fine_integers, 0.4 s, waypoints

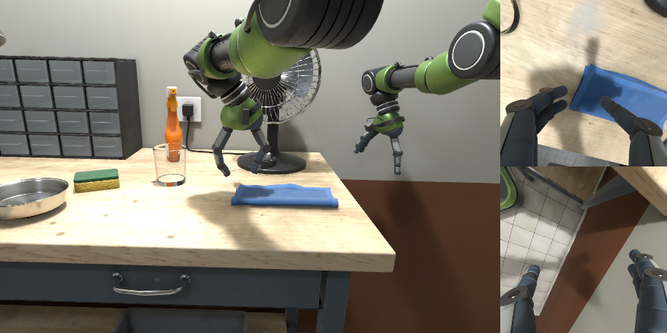R 492 -503 921, 19 -11 -97, 95 -22 21, 126, tips 0 -75 146, 12 74 147, -12 74 147. L 582 -12 969, 0 2 -100, -53 -85 -2, 47, tips 0 32 145, 12 -32 147, -12 -32 147. Camera 83 448 1180, 68 -67 -29, -69 -72 2
49154,-50335,92107,22961,18198,1178,12610,0,-7484,14559,1152,7364,14674,-1151,7364,14674,58245,-1169,96867,-30022,8550,100,4710,0,3247,14519,1152,-3178,14655,-1152,-3167,14673

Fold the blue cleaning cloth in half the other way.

49152,-50347,92092,22961,18198,1179,12610,0,-7483,14560,1152,7360,14675,-1151,7360,14675,57978,-71,96073,-29133,11710,40,4759,0,3272,14522,1152,-3214,14661,-1152,-3240,14664
